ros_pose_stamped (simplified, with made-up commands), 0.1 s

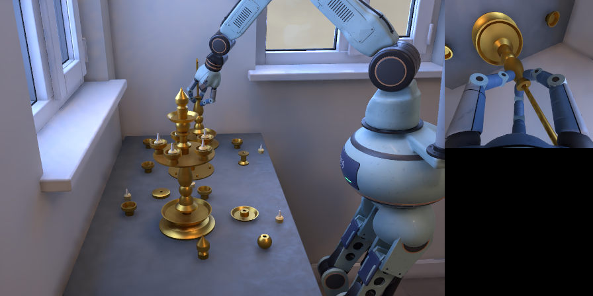R 523 -374 178, 33 -33 -88, 64 -61 47, 18, tips 0 -16 144, 15 8 145, -15 9 144. Base. Camera 521 1183 648, -5 -92 -39, -100 5 -1
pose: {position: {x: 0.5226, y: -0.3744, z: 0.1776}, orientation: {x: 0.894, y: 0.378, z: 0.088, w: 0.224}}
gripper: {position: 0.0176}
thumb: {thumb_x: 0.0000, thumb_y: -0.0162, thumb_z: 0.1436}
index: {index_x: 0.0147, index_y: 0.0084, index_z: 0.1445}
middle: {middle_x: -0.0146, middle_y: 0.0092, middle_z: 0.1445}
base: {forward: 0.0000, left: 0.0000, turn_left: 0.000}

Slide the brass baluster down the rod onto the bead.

pose: {position: {x: 0.5236, y: -0.3755, z: 0.1767}, orientation: {x: 0.894, y: 0.378, z: 0.088, w: 0.224}}
gripper: {position: 0.0192}
thumb: {thumb_x: 0.0000, thumb_y: -0.0182, thumb_z: 0.1436}
index: {index_x: 0.0158, index_y: 0.0089, index_z: 0.1451}
middle: {middle_x: -0.0161, middle_y: 0.0097, middle_z: 0.1445}
